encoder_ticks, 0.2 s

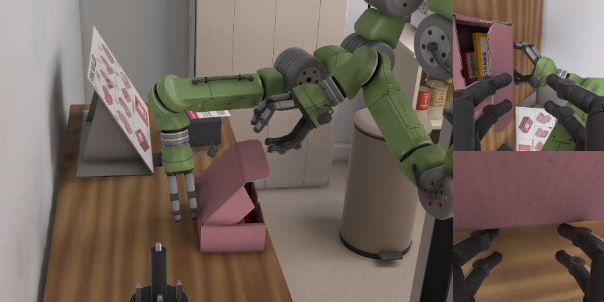R joints -17 16 55 21 54 -118 -34, 550 7 48, -13 22 -97, -1 98 22, 68, tips 19 -42 147, 18 42 147, -18 42 147, -18 -42 147. L joints -65 -47 59 113 -11 -116 -93, 381 12 230, 82 4 -57, 57 2 82, 40, tips 19 28 147, 18 -28 147, -18 -28 147, -18 28 146. Torso joints 689. Base. Camera 596 1362 866, -9 -89 -45, -100 8 3
1859,2229,2679,2288,2663,705,1663,68,19,-42,147,18,42,147,-18,42,147,-18,-42,147,1314,1517,2723,3337,1923,729,988,40,19,28,147,18,-28,147,-18,-28,147,-18,28,146,689,0,0,2048

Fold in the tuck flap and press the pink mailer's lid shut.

1859,2230,2678,2288,2663,705,1663,68,19,-42,147,18,43,147,-18,42,147,-18,-43,147,1470,1583,2810,3252,2125,661,897,40,19,29,147,18,-28,146,-18,-28,147,-18,29,146,689,0,0,2048
